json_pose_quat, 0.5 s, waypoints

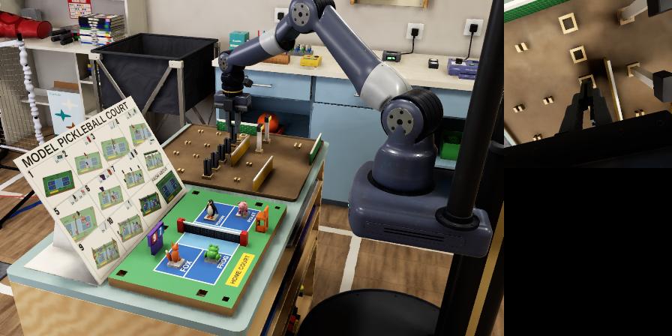R 594 -260 77, -1 0 -100, -100 2 1, 17. Base. Camera 120 1118 656, 25 -86 -44, -96 -29 1
{"arm": {"position": [0.594, -0.260, 0.077], "rotation": [0.002, 0.702, -0.713, -0.002], "gripper": 0.017}, "base": [0.000, 0.000, 0.000]}

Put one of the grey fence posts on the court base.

{"arm": {"position": [0.591, -0.195, 0.149], "rotation": [0.002, 0.698, -0.716, -0.001], "gripper": 0.000}}
